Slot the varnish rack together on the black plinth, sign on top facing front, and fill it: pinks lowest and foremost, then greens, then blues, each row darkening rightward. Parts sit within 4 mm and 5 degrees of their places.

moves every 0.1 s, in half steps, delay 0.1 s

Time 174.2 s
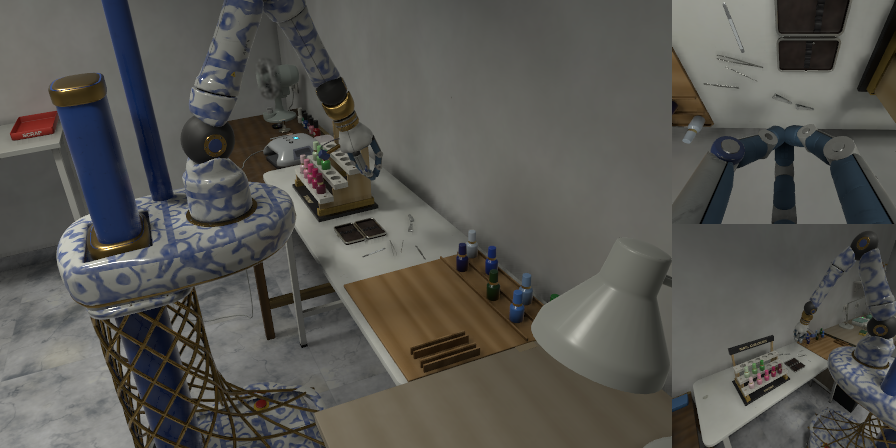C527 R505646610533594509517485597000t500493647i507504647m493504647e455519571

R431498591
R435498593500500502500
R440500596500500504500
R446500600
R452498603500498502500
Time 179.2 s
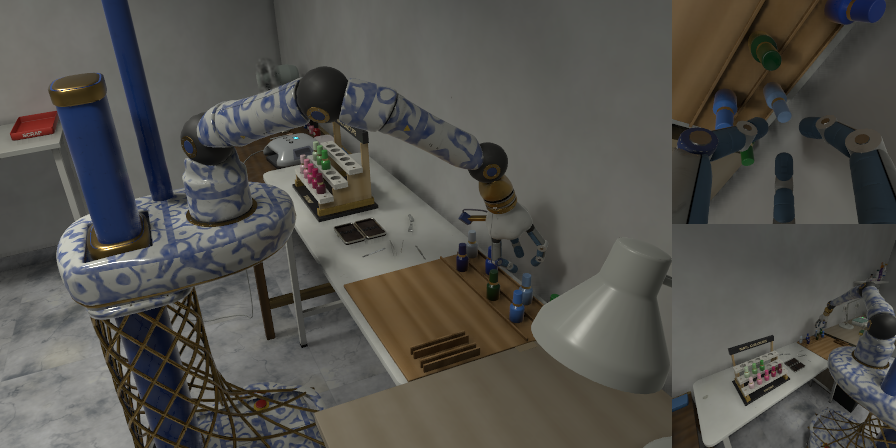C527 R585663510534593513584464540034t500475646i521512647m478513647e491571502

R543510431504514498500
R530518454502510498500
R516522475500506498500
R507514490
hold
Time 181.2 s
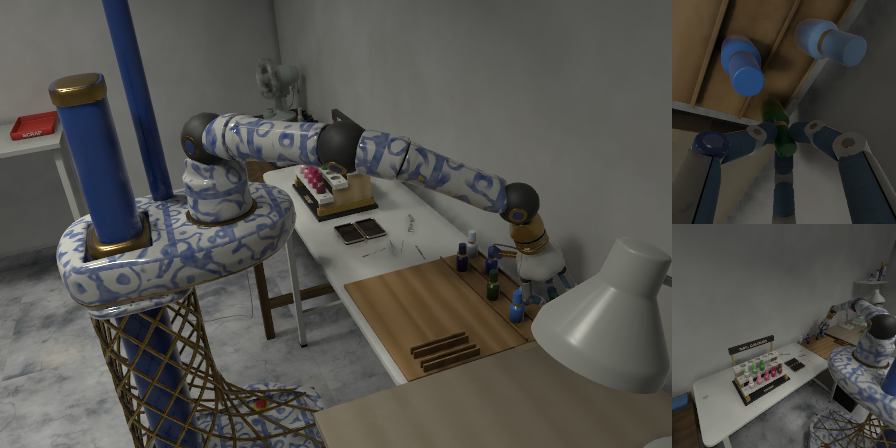C527 R594672496536593512588462530014t500485646i512506646m486508646e495587504

R491414513i484492491e483434489
R477418538500500502500i484493491e473416490
R461436565
R449462586
R443484594500500504500
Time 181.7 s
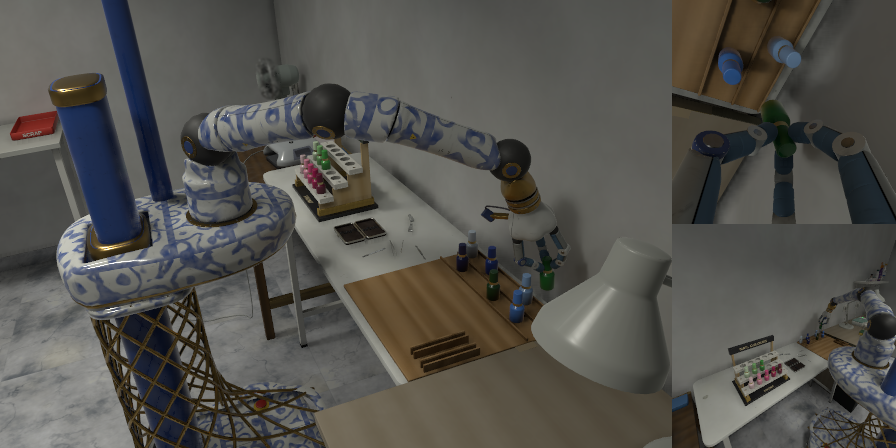C527 R588654506535593511588463530014t500485646i512506646m486508646e488564503

R440494596
R440494598
R436494595502498504500
R436494595
R437494593500500504500
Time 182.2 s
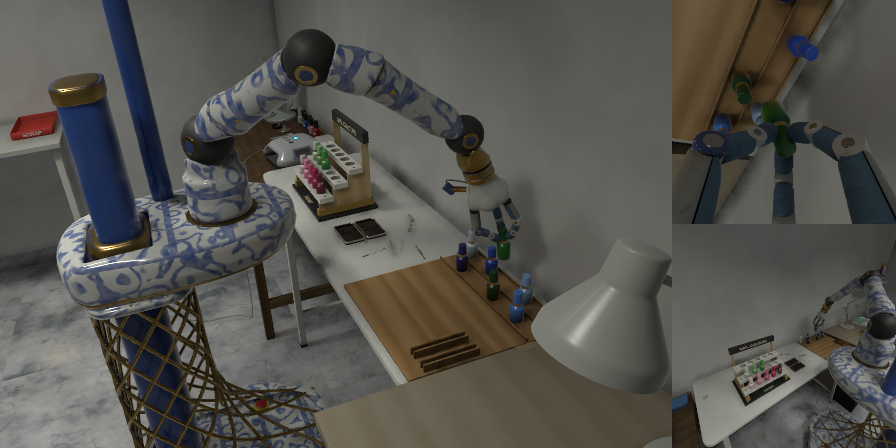C527 R571652532533594511589465530014t500485646i512506646m486508646e483545514

R437494593500500504500
R435494593
R435494591500498504500e483458559
R433494591e481462561
R433494591500500504500e479464567
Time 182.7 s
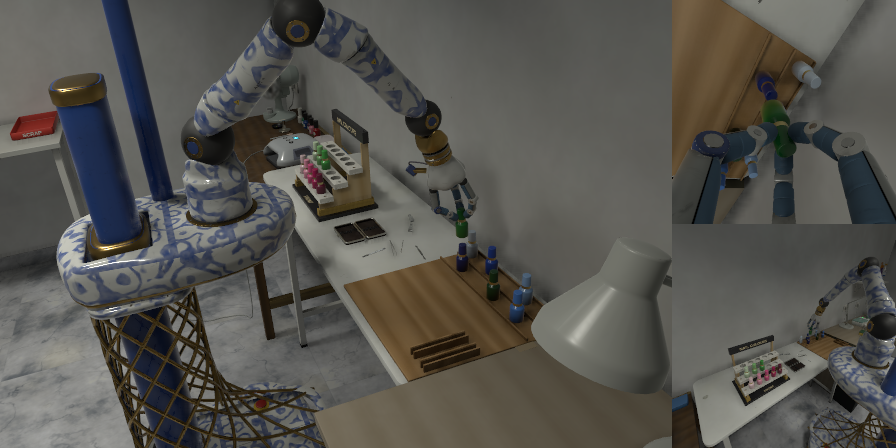C527 R553650556532594510589467531014t500485646i512506646m486508646e479532532

R431494589e475468570
R429494587e473470570
R427494587500500504500e469474568
R427494587e467476568
R427494587e465480565
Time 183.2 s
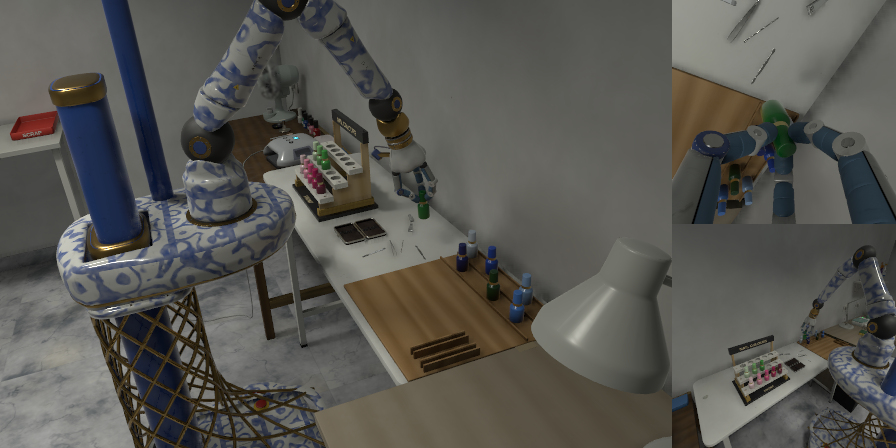C527 R534649580530595510590469531014t500485646i512506646m486508646e470524551

R425494585t500512494m514491492
R423494584500500504500
R423494584
R423496582
R421496582498498502500
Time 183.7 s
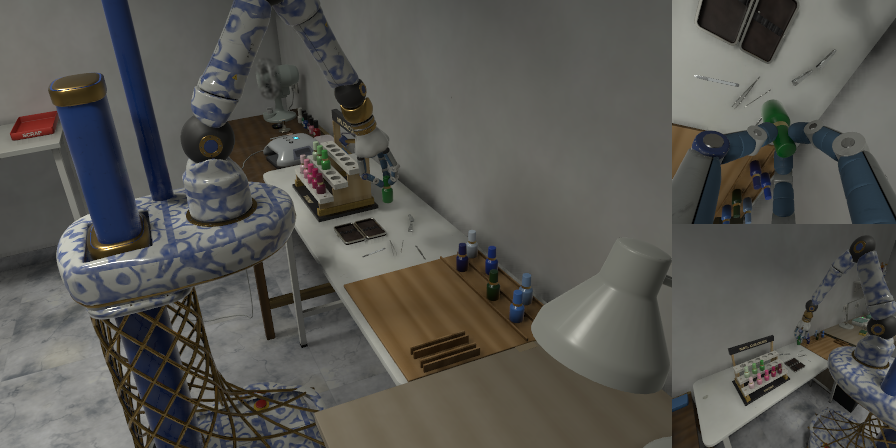C527 R514647602528595509590470531014t500485646i512506646m486507646e459520567

R423494584
R427496587500500502500
R431496589
R435496593500500504500
R440498596
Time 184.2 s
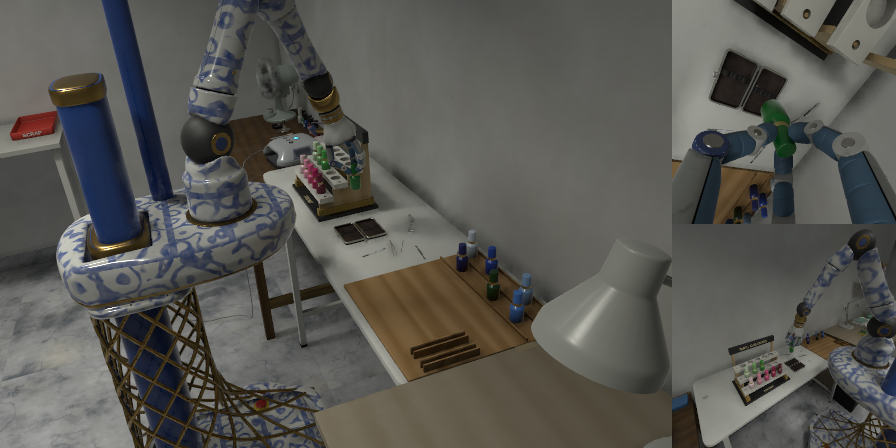C527 R494646625528596508591471531014t500485646i512506646m486507646e451521580

R446498598e497520544
R452498601
R458498599502500502500
R465498592
R474500578500498502500
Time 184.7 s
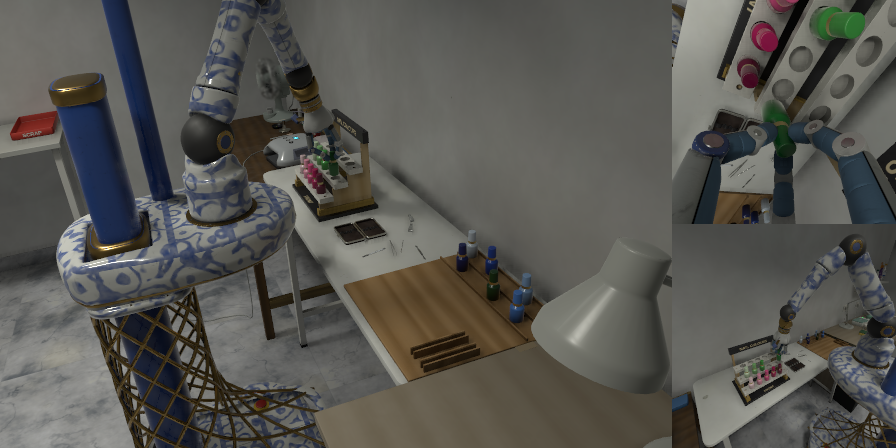C527 R481646651526596508591473531014t500485646i512506646m486507646e450528593

R490512553
R504520530
R509514513502500500500
hold
hold
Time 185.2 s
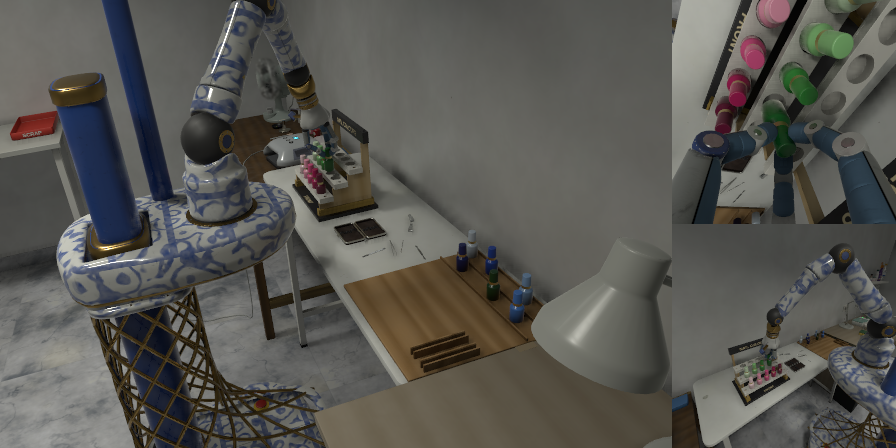C527 R479649662525597507591474532014t500485646i512506646m486507646e451533599

R500500498
hold
R500506502500500498500
R500512502502502496500
R500516502502502496500
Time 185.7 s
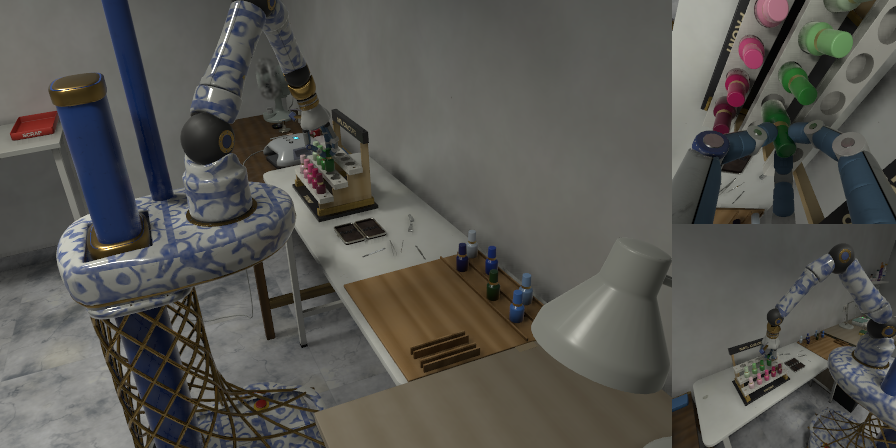C527 R479649662525596508591473532014t500485646i512506646m486507646e451533599

R498516500500500498500
R500514500
R500510500i485494492
R500506500
hold
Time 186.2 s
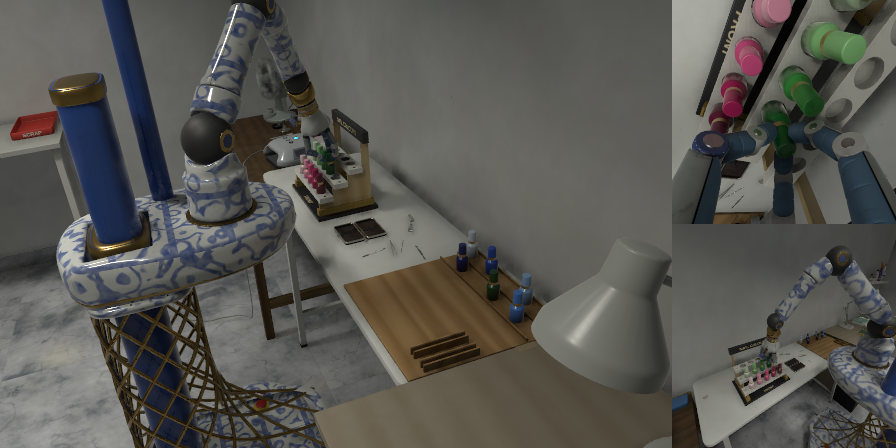C527 R479654662527596508591472531014t500485646i512506646m486507646e450535602

hold
hold
R498502500t500506497i492497496m507496496
R500506500t500499500i499500500m501500500
R500506500i501500500m499500500
Rt500498500i501501500m499501500
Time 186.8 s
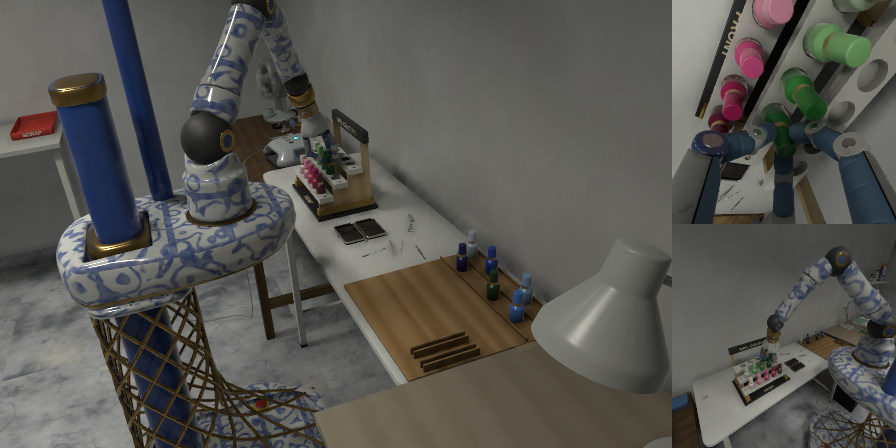C527 R479654662527596508591472531017t500483646i513507646m485508646e450535602

Rt500498500i502501500m498501500
R500498498t500497500i502501500m498501500
R502480498t500492500i508505500m494504500
R505466492t500494500m495503500
R521472465498494500500
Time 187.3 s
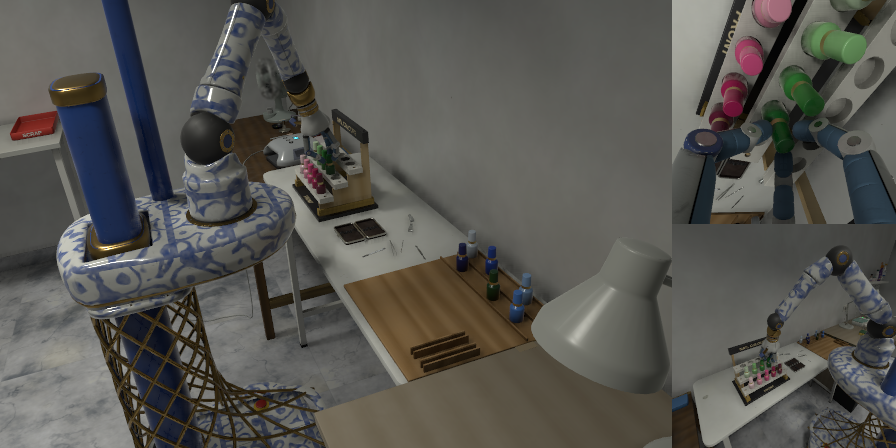C527 R480651661527596508591472531030t500476646i519511646m480511646e450533600

R541486437496486498500
R557498416494482498500
R559506408494482500500
R559510406494480500500
R562510404494480498500
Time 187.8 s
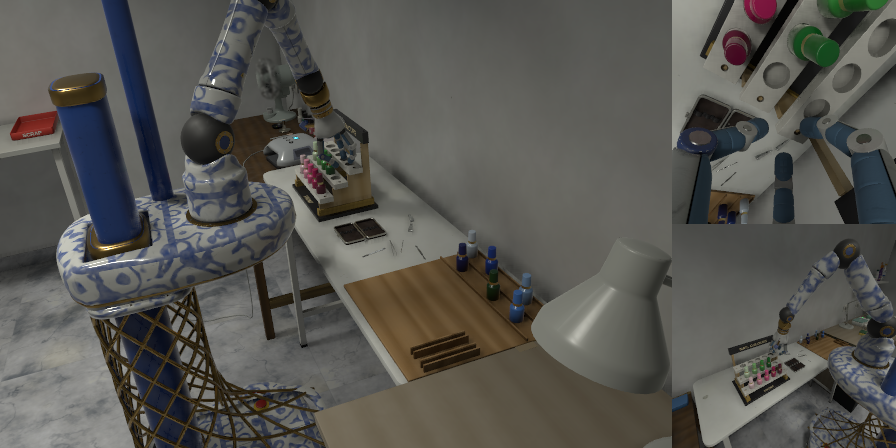C527 R493651640527596509584472546034t500476646i522512646m479512646e455527588

R562510404494482498500
R561510406494482498500
R562510404494480500500
R562510404494480500500
R562510404494480498500
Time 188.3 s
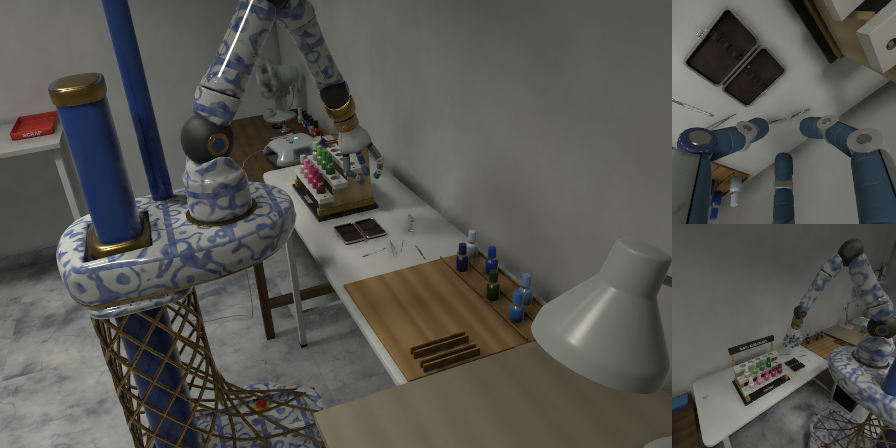C527 R510653615526596509574474562034t500476646i522512646m479512646e464525575

R562510404492482497500e539504439
R560508404494482498500
R562508404494482498500
R562510404494480498500
R562510404494480498500
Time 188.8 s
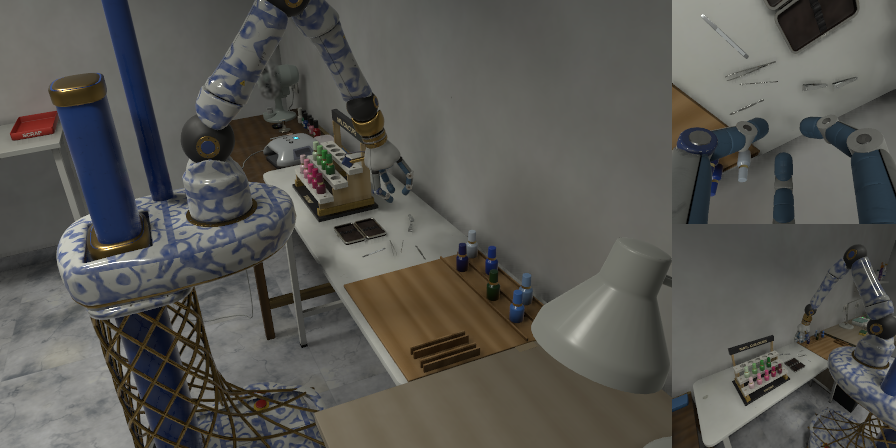C527 R526656590527596509561476576034t500476646i522513646m479512646e475528556

R562510404494482498500
R562508404494482498500
R562508404494480498500
R562510402494480498500
R562510404494480498500
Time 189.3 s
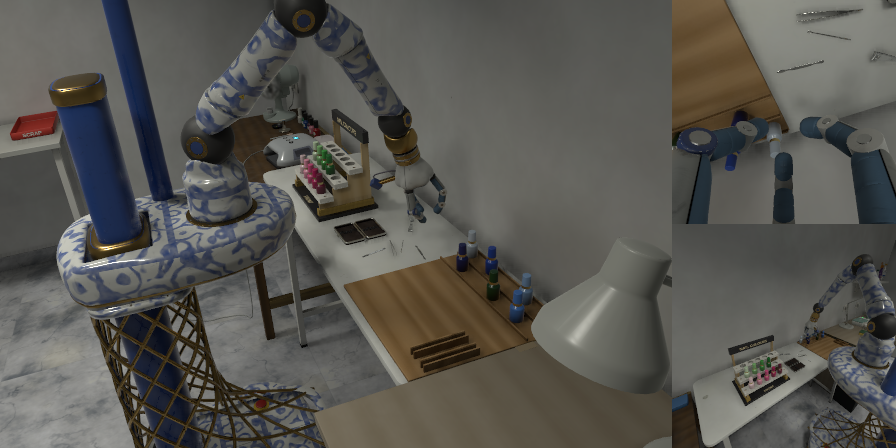C527 R543659564526596509546479586034t500476646i522513646m479512646e482535532

R560510404494480498500
R560510404494482498500
R560510404494482498500e506554420
R560508404494480498500e506558426
R559508406494482498500e505558438
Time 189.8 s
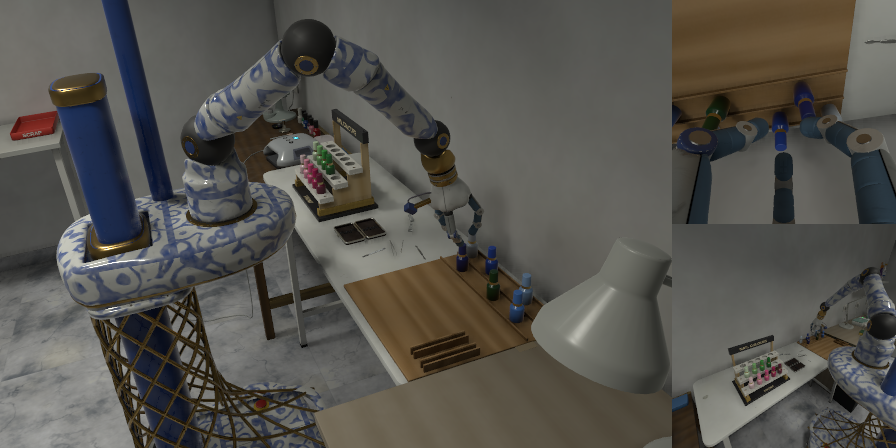C527 R559662539525596509529483594034t500475646i522513646m479512646e484549510

R552508418494484498500e506554452
R543510431494486498500e505548464
R530518452496490498500
R518524473498494498500
R507516488
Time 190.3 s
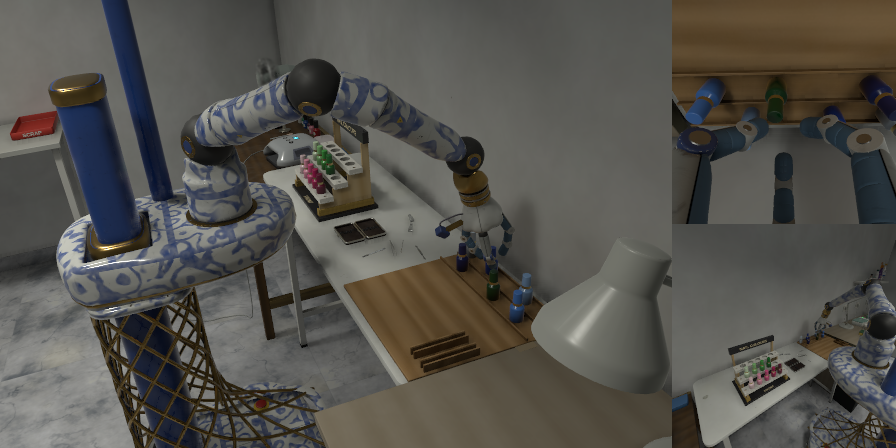C527 R570666523525596509518486597034t500475646i522513646m479512646e486562501

hold
hold
hold
R498518498t500501500i498499500m502499500
R496534496t500504500i496498500m504498500
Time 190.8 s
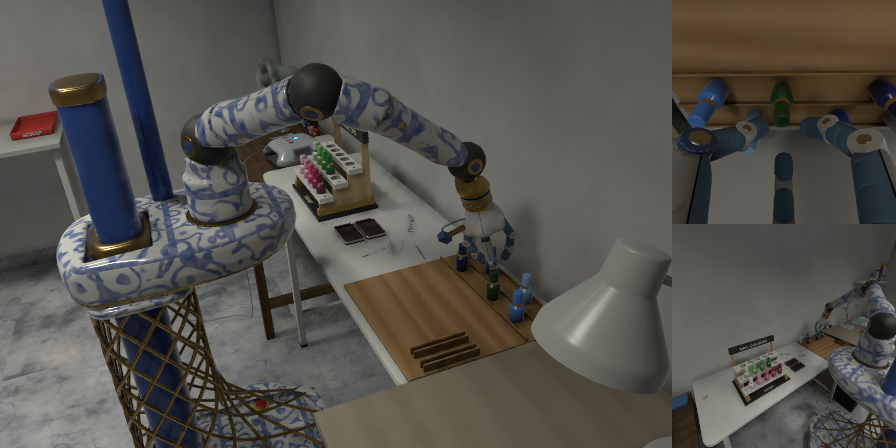C527 R570668523526596509518486597033t500476646i522512646m479512646e486563501

R498538496
R498532498t500504500i496498500m504498500
R498518500t500504500i496498500m504498500
Ri496498500m504498500
Rt500504500i496497500m504498500
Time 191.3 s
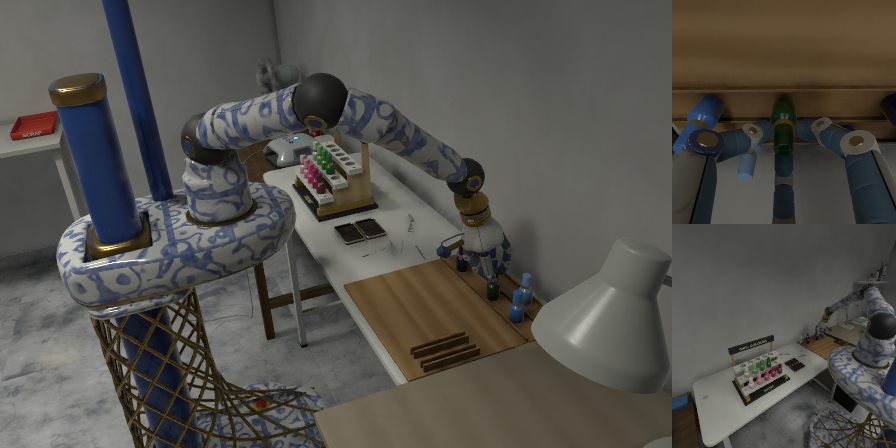C527 R569674522526596509518486597021t500482646i516509647m484509646e488567501

Rt500504501i496497500m504498500
R500496500i496497500m504498500
R500482500t500501500i497499499m502499499
R498466506t500505496i492496495m508495495
R480460529t500510494i486492491m513492492
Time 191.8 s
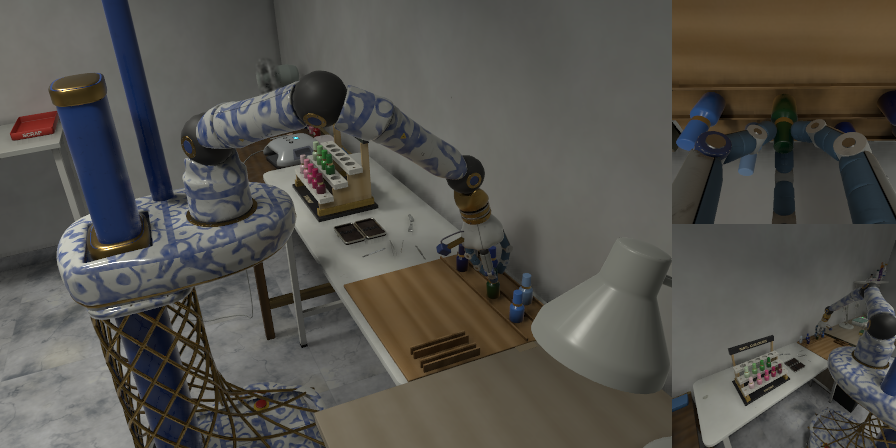C527 R569671523526596509518486597016t500484647i513508647m487508647e487564501

R460462553t500512493i484491490m516491490
R444470572498500502500m515492491
R438478581m514492492
R435482585500500504500e488444547
R433482587i486491491e488448549
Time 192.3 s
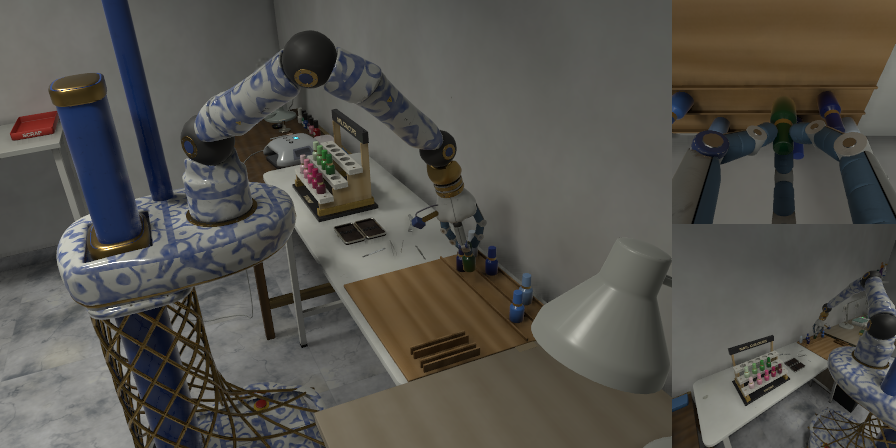C527 R554663541525596508518487597013t500485646i512507646m488507645e484547512

R433482587
R433482587
R433482587500498504500
R433482587
R435482585500500504500
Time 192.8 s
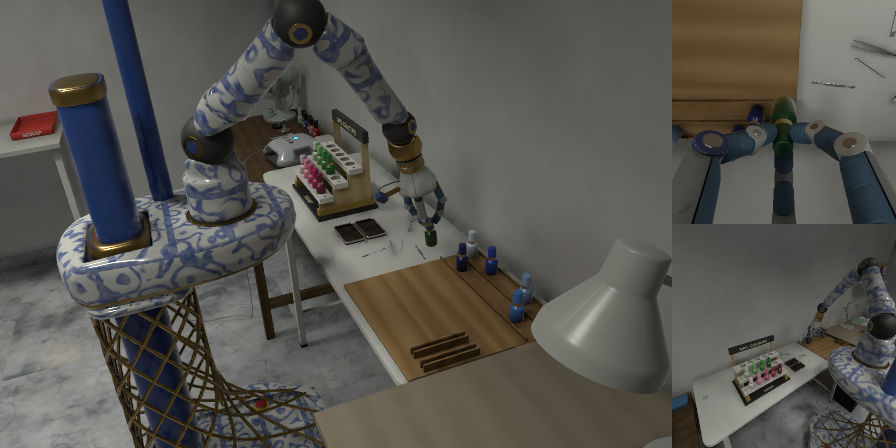C527 R536659564524597508518488598013t500484646i512507646m488507645e480534530

R435482587
R433482587500500504500e480474557
R433482585
R433482585
R433482587500500504500
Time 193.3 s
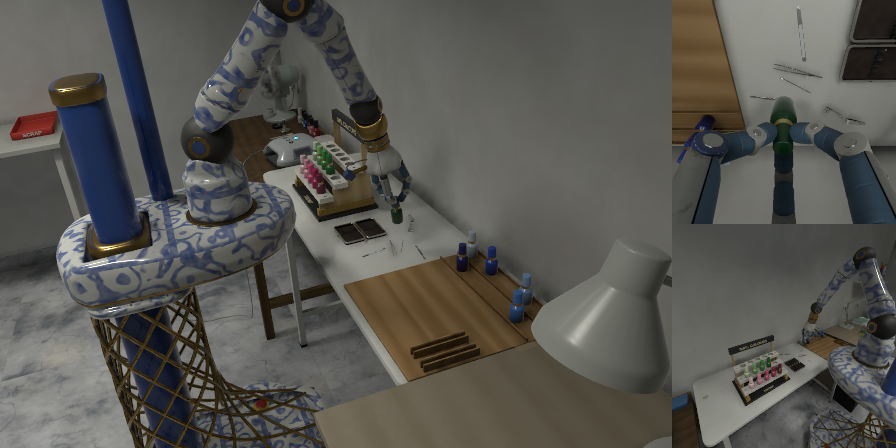C527 R518654586522597507519489598013t500484646i512507646m488507645e473526547

R433482587
R433482585
R433482585500498502500
R433484587500498504500
R437484589e493504538
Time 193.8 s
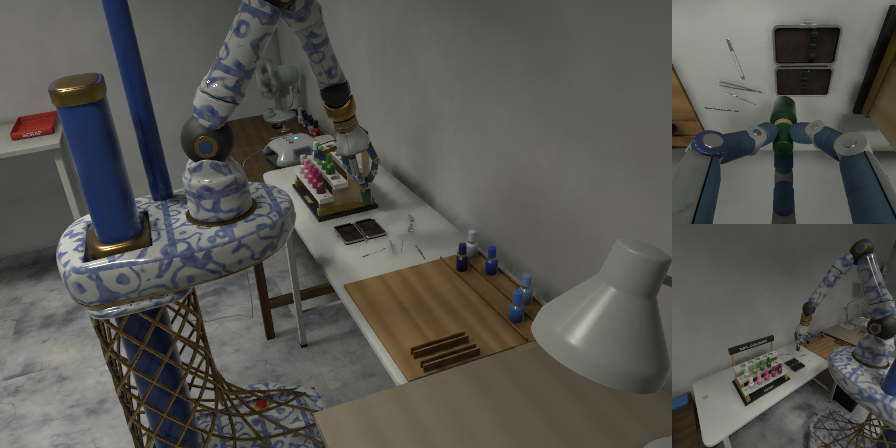C527 R500649609520598506518490598013t500484646i512507646m488507645e466523561

R441486590
R445488594500500502500
R448490596500500504500
R454492597
R458494597502500502500
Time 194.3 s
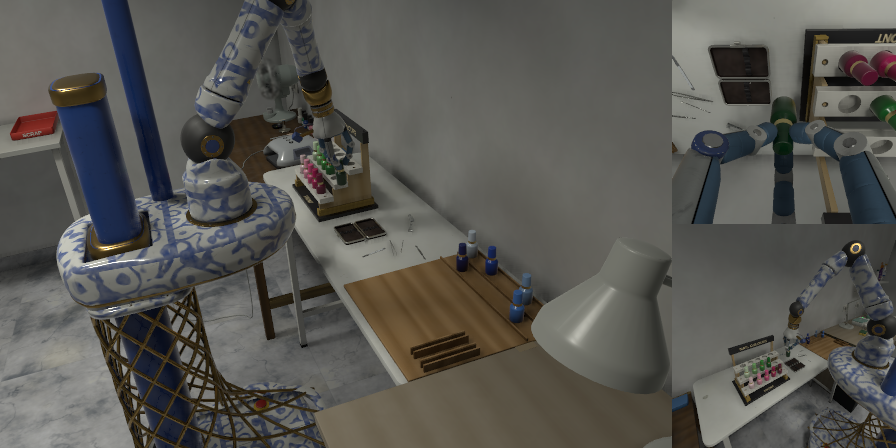C527 R486646634518598505519492598013t500484646i512507646m488507645e466527574

R467496590502500502500
R478502575
R498512548
R514518525
R513512509
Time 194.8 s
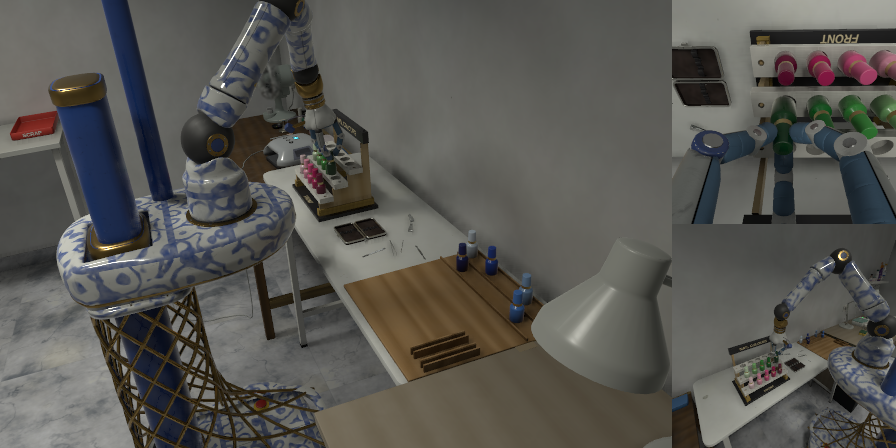C527 R482648651517598505519492598013t500484646i512507646m488507645e469534585

Rt500512494i487490492m513492493
hold
hold
R504506500
R504512502
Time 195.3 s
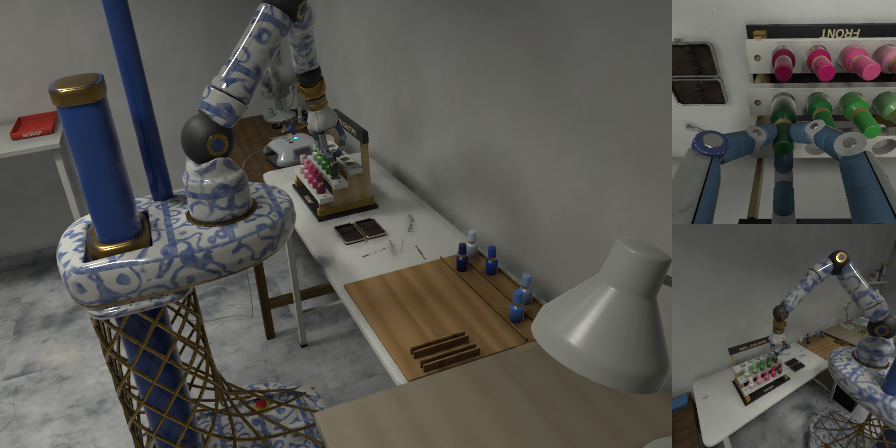C527 R483649652517598506519491598013t500484646i513507646m488507646e469534586

R502514502
R500516500
R500516498e508510507
R500512498498500498500e508508505
Re504504502
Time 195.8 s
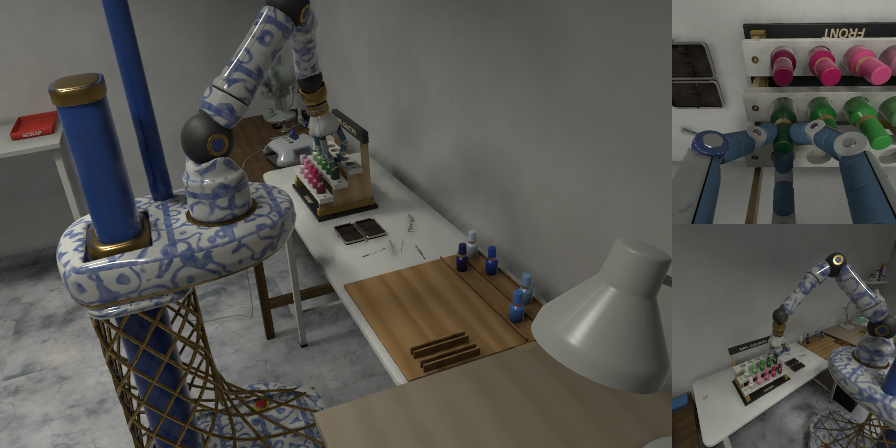C527 R483653652518598505519491598013t500484646i513507646m488507646e471537587

hold
R500500500
hold
Rt500509496i490493494m510494495
R500504500t500503498i496497498m503498498
R500508500t500499500i501500500m499500500
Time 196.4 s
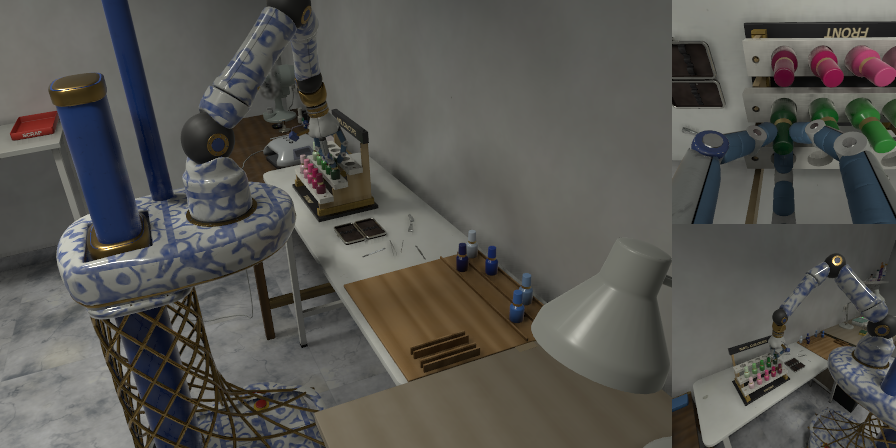C527 R483654652518598505519492598014t500484646i513507646m487507646e471537588

Rt500499500i501501500m499501500
Rt500498500i502501500m499501500
Rt500498500i502501500m498501500
R498498500t500494500i506504500m494503500
R496482498t500493500i507504500m493504500
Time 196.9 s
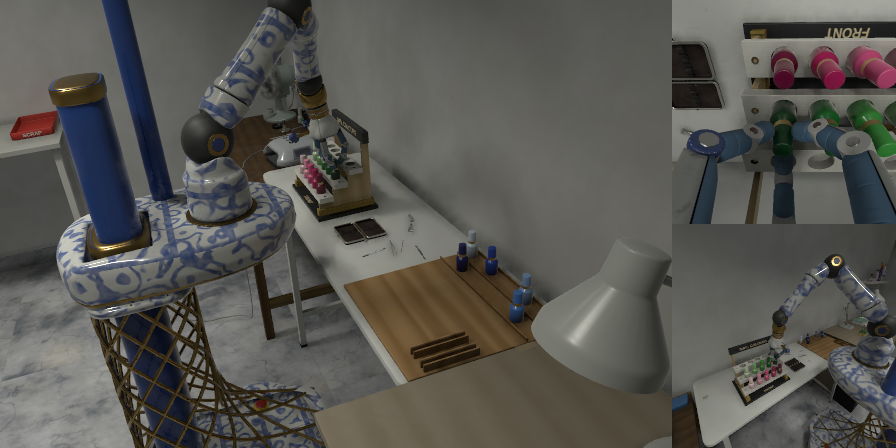C527 R483654652518598505519492598021t500480646i516509646m484509646e471537588

R495466492t500495500
R500458468502504500500t500498501m497502501
R510460443504510500500
R528476420506514500500
R545496409506518500500
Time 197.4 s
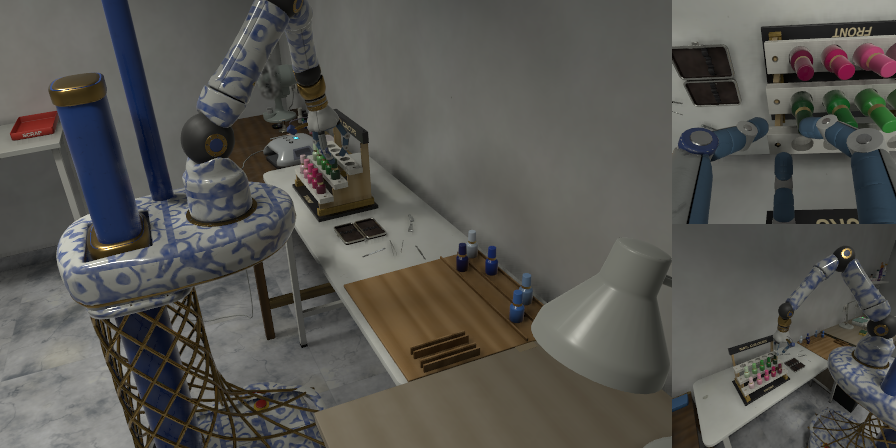C527 R485645641519598507525489596033t500475647i522512646m478512647e467528577

R559506408506520498500
R569508415506520498500
R578512424506520498500
R583516432506522498500
R589516439506522498500
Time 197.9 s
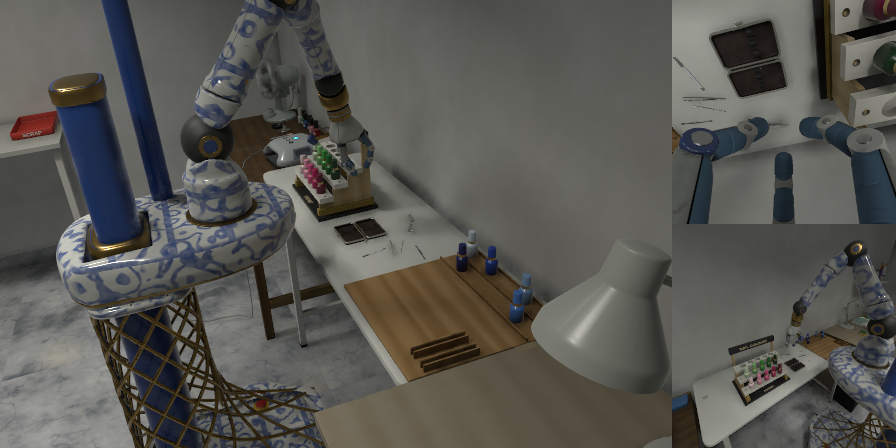C527 R504648619521597509542482589033t500475647i522512646m479512647e469525565

R593516443506522498500
R593518441506522496500e539522465
R589518439506522496500e537524465
R587518439508524497500
R587518437510526497500
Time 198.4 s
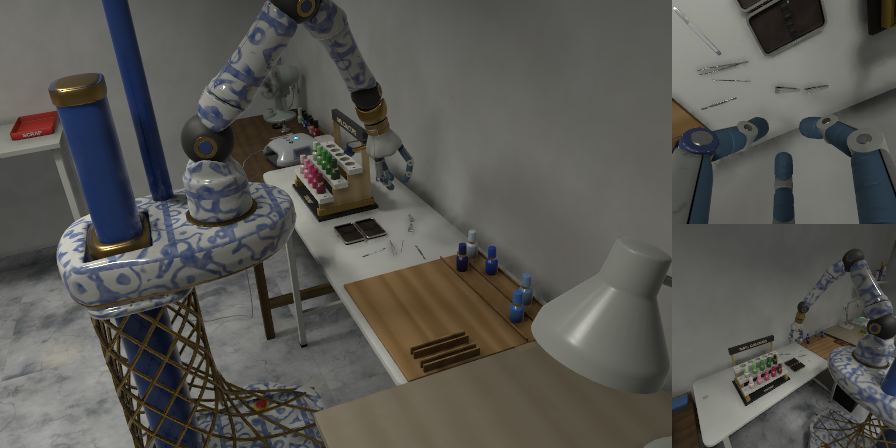C527 R529653604525596511559476577033t500475647i522512646m479512647e479531556

R585518432510528497500
R582518430510530497500
R580520428510530497500
R578520426510532497500
R576520424510532497500
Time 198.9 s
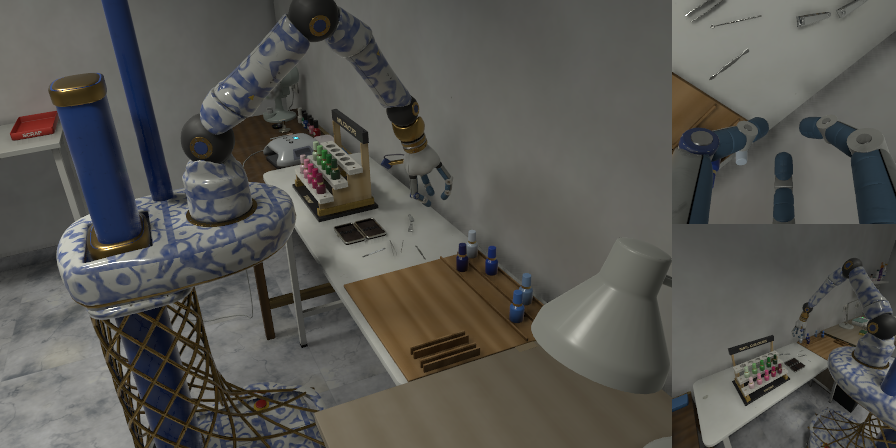C527 R551659585529595513577469555033t500475647i522512646m479512647e487539545

R570520425510532497500
R562518431510530497500
R551516442508526497500
R533522460506518496500
R518526479
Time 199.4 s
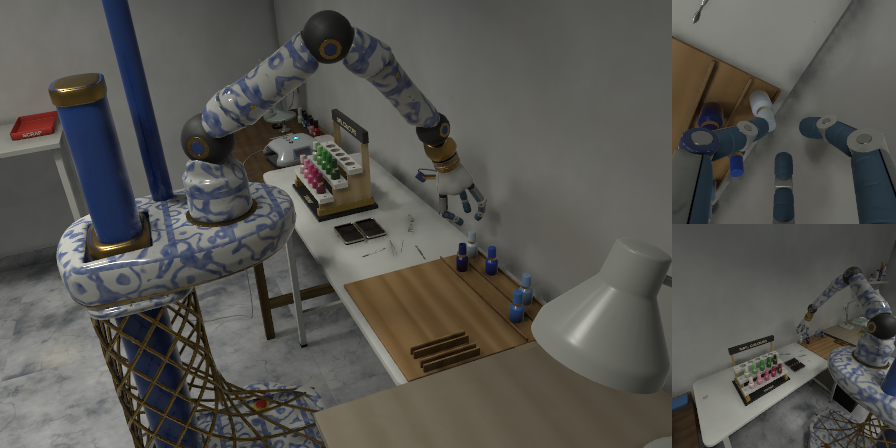C527 R566664569534593513588463532033t500475647i522512646m479512647e493548536

R507516492500504498500
R502504498
hold
hold
R496518500t500506500i496498501m505497500
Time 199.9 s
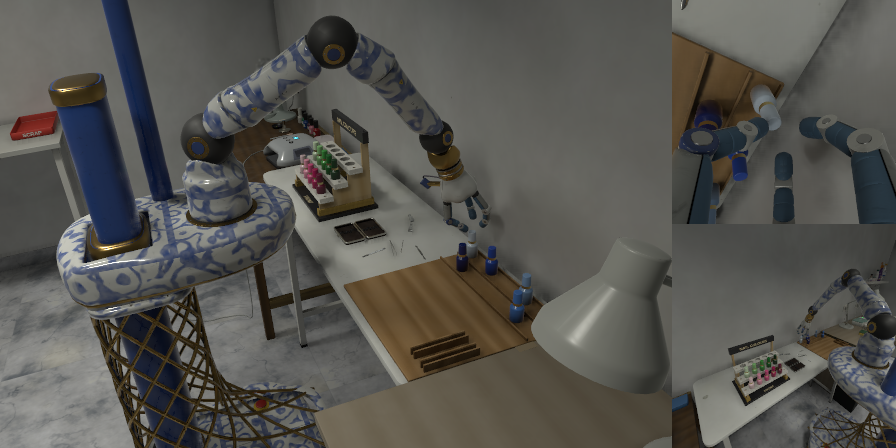C527 R567666568535593512588463530033t500475647i522512646m479512647e494549537

R492536499
R494540500t500506500m505497500
R498532500t500506500i495497500m505497500
R500518500t500506500i494497500m505497500
Rt500506500m505497500
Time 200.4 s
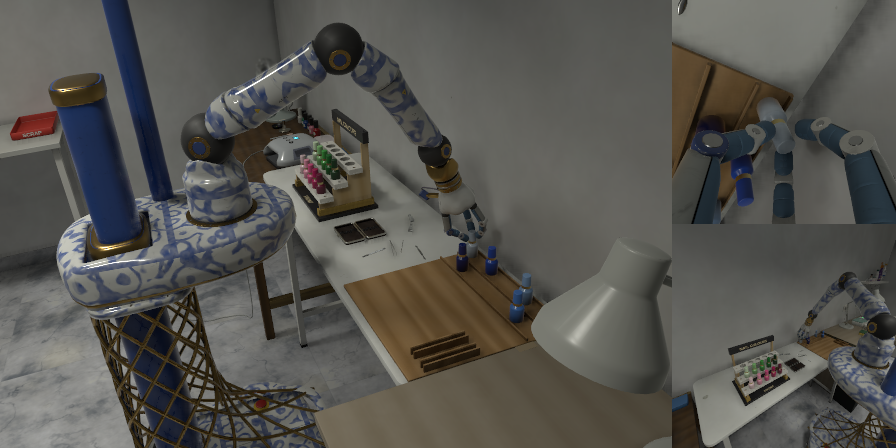C527 R566674568535593512588463530018t500485647i516509647m485509647e497553540

Rt500499499i494497499m501500499
Rt500503498i495497497m505497497
R500498502t500507497i491495495m510494495
R500482500t500512495i488493493m515492492
R496466504t500510496i489494494m514493493e487480483
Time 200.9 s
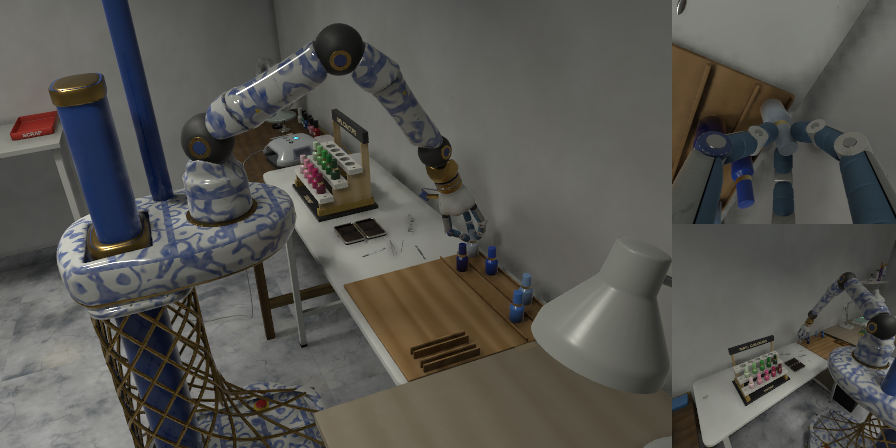C527 R566673568535593512588463530014t500486647i514507647m486507647e496552539

R476454520500500502500e478464498
R457452541
R439454558500500502500t500510495i487494493
R429458565500500504500t500511495i486493492m515491492
R426460571t500511494i485492491m516491491
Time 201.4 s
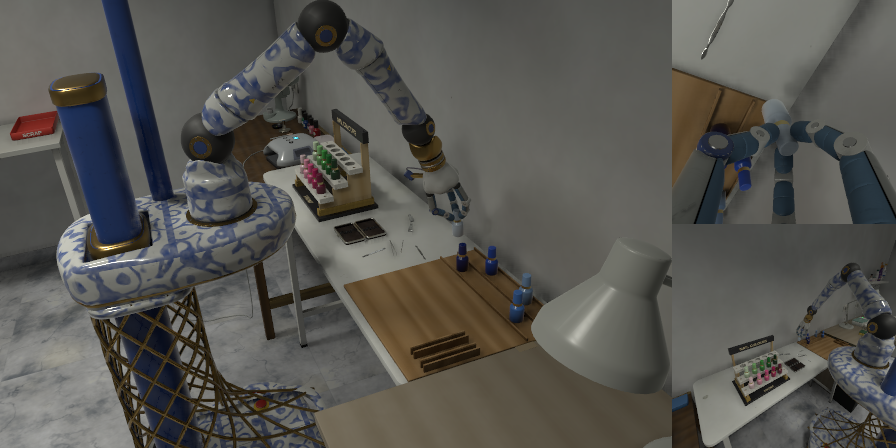C527 R554661579534593512588464530014t500487646i514507647m486508647e487539547

R424462572498498506500t500513493i484492490m518490489
R424462570
R425462568500500504500i484492491
R424462570500500504500t500512494m517490490
R424462570498500506500
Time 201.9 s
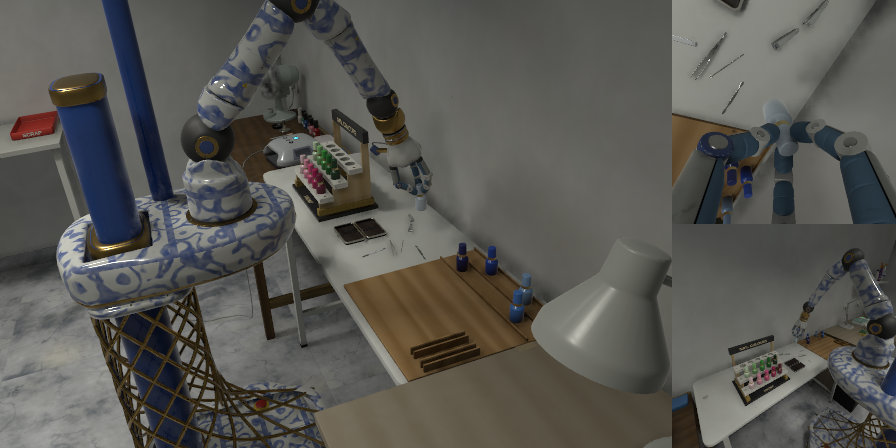C527 R534651597531594511589467531013t500487646i513507646m486507647e474528561

R426462571
R424462570500500504500
R426462571500500504500e459480515
R426464571500500506500
R430466575
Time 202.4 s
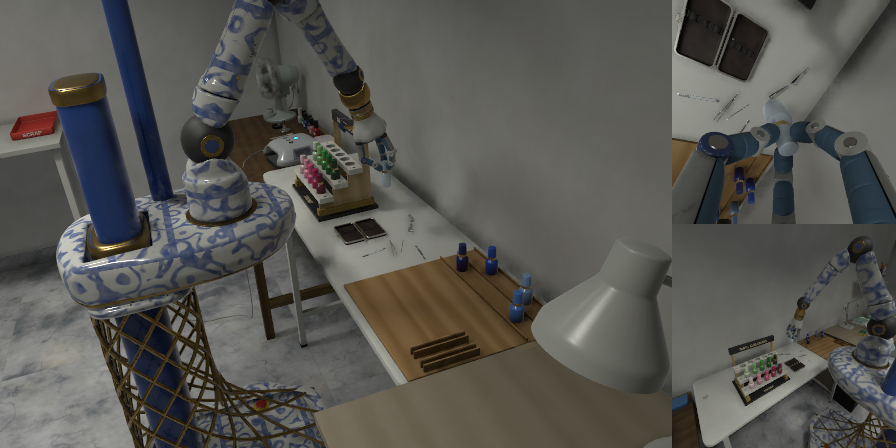C527 R514641616528595510590470531013t500487646i513507646m486507647e461521567

R432470579500500504500
R435474585
R441478588500500504500
R447482592
R451486594
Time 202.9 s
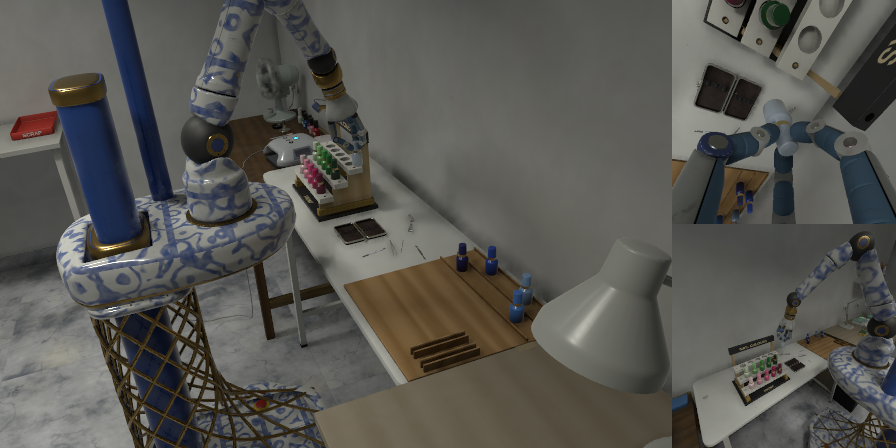C527 R497634639526596509591473531013t500487646i513507646m486507647e455521576

R454490599500500502500
R458494601
R464498602
R466498602
R466498602502500502500e507548563
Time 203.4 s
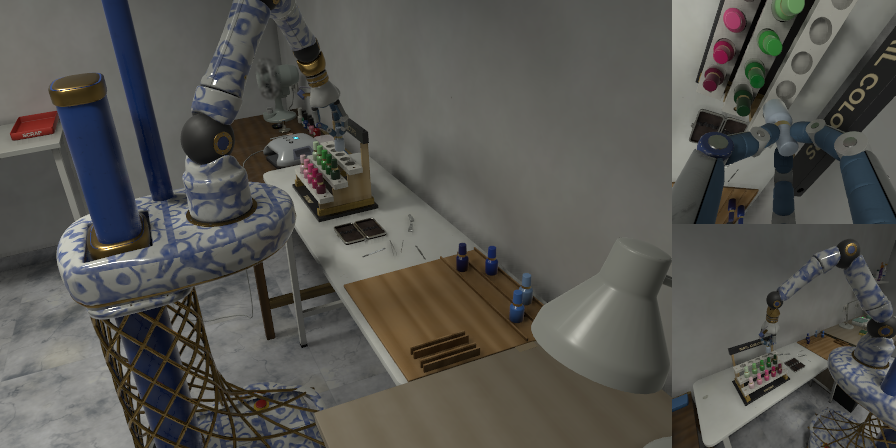C527 R486633666525597508591474531013t500487646i513507646m486507647e456530592

R464500602e505552565
R466500602
R468502598
R480512583
R495524562
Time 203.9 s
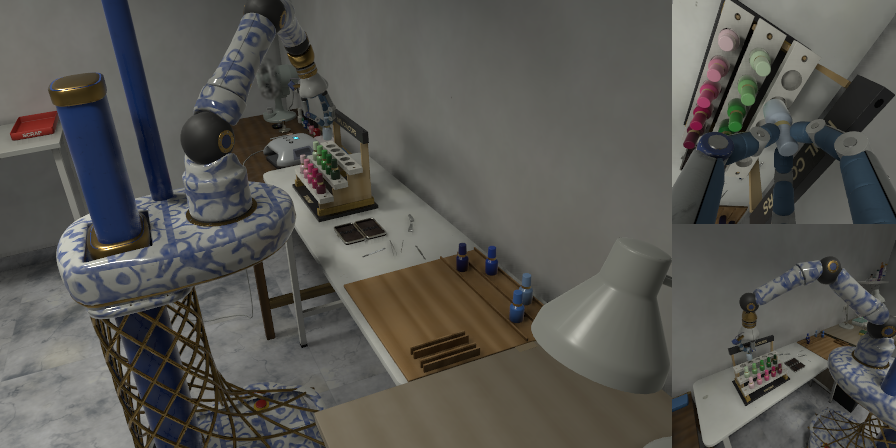C527 R477634691524597508592475531013t500487646i513507646m486507647e455546610

R509530537
R515530517
R512518505
R504506500i484493492
hold
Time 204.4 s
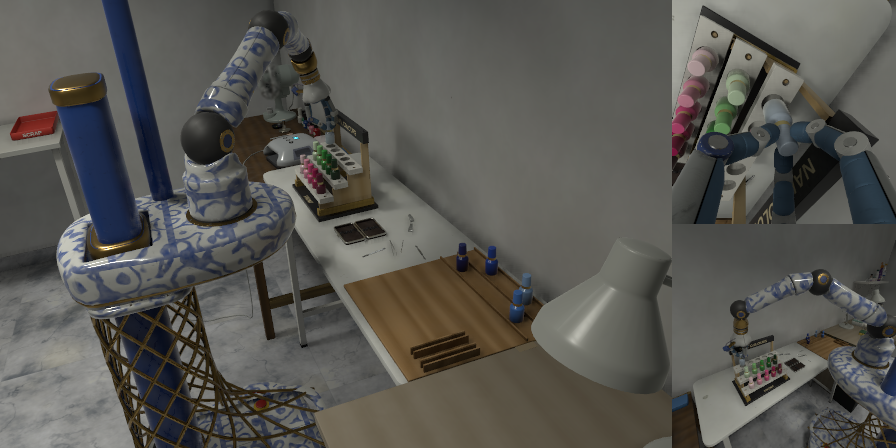C527 R479640697524597509592475531013t500487646i513507646m486507647e455553614

hold
R498506498500500498500
R498514498498500494500
R498516498
R498516500
